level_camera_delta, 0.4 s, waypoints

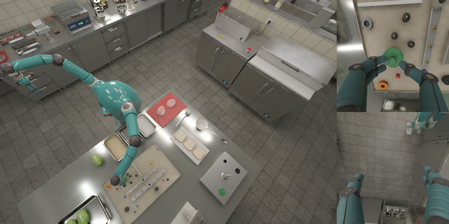R -1060 1000 702, 0 100 0, 81 0 -58, 126, tips 0 -75 146, 12 74 147, -12 74 147. L -326 1361 32, -3 100 3, 58 4 -81, 27, tips 0 23 145, 12 -22 147, -12 -22 147. Base. Camera 1444, 4 89 46, 100 -5 0

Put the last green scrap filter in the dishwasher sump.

R500500500 L500519500500500500499t500500500i500499500m500500500 B500500500
